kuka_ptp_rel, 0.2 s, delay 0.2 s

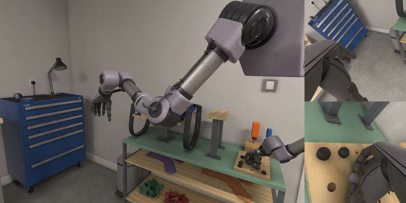R joints -40 5 81 -62 -17 88, 167 -322 716, 1 -1 -100, 89 -45 1, 12, tips 15 27 108, 22 64 110, 5 43 74, -11 40 66, -27 38 60. L joints 24 24 90 24 -77 0, 592 424 1038, 0 0 -100, -100 0 0, 96, tips 15 12 123, 26 -105 124, 5 -106 125, -16 -106 122, -40 -102 103. Torso joints 585. Base. Camera -222 715 1263, 80 -58 -17, -58 -81 2

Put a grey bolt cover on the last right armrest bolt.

R: PTP_REL {A1 -0.01, A2 0.01, A3 0.01, A4 0.05, A5 -0.01, A6 -0.05}
R: GRIP(7.7)
R: SET_thumb({thumb_x 0.0, thumb_y -2.5, thumb_z 0.0})
R: SET_index({index_x -0.2, index_y -1.8, index_z 0.0})
